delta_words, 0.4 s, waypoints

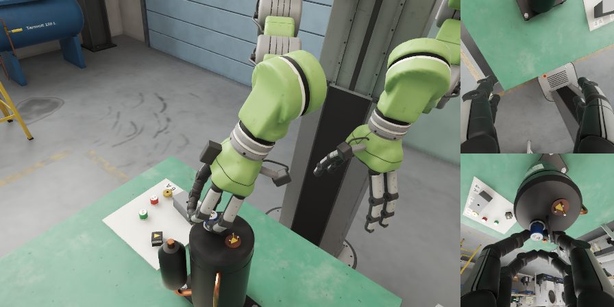R -26 399 351, -43 90 -4, 9 0 -100, 16, tips 19 -16 146, 18 16 146, -18 6 142, -18 -6 142. L 253 422 433, -11 99 0, -43 -5 90, 126, tips 18 74 147, 18 -74 147, -18 -74 147, -18 74 147. Base. Camera 659, 3 61 79, 100 -5 0

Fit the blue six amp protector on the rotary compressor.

R down 7 close 15t500512495i500484494m500494497r500506497 L right 0 tipaway 0 B500500500
